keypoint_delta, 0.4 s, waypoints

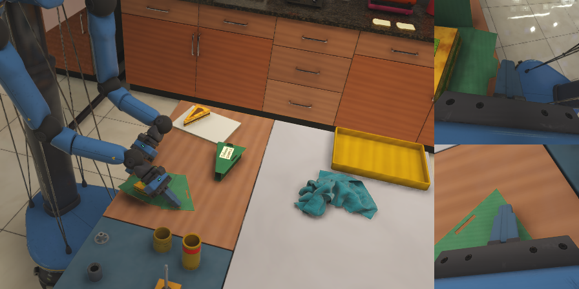R -71 1120 1088, 72 60 -34, -43 0 -90, 0. L -267 1121 1255, -53 61 -58, -76 -3 65, 0. Base. Camera 1140, 4 61 79, 100 -7 0

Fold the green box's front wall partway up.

R500508500497504500497504500 L507496494496500502503501497 B500500500
